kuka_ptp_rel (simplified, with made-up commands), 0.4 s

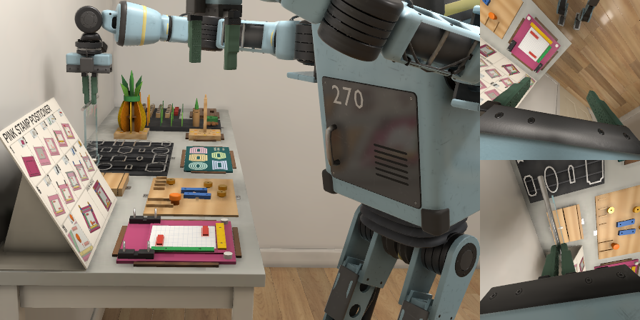R joints 102 75 -84 57 87 -95 -77, 422 -685 1061, 0 0 -100, -87 50 0, 7. L joints 112 0 -67 76 95 -114 79, 431 -44 1228, 0 0 -100, 0 100 0, 110. Torso joints 498. Base. Camera 978 879 1325, -54 -81 -25, -84 55 4

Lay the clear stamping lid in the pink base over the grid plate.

R: PTP_REL {A1 -1.69, A2 14.66, A3 1.94, A4 26.21, A5 2.92, A6 -1.24, A7 11.72}
R: GRIP(0.5)
L: PTP_REL {A1 -0.02, A2 0.00, A3 -0.03, A4 -0.17, A5 -0.05, A6 0.02, A7 -0.17}
